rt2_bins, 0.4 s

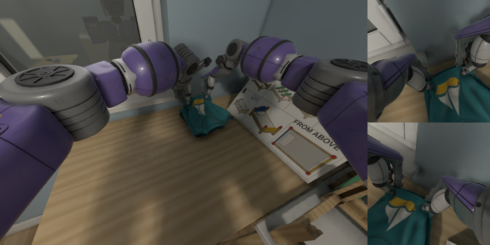R 702 -226 880, -20 18 -96, 94 32 -14, 1, tips 19 34 125, 22 51 126, 6 49 125, -12 47 121. L 671 -129 879, -5 -27 -96, -94 -32 14, 2, tips 10 -35 125, 22 -50 126, 4 -53 127, -13 -47 122. Base. Head -12 42. Camera 201 -17 1186, 72 -15 -67, -20 -98 0

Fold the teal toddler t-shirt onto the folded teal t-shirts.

0 130 129 124 129 127 128 255 128 128 128 128 128 128 128 128 128 128 128 128 130 129 124 129 127 128 255 128 128 128 128 128 128 128 128 128 128 128 128 128 128 128 128 128
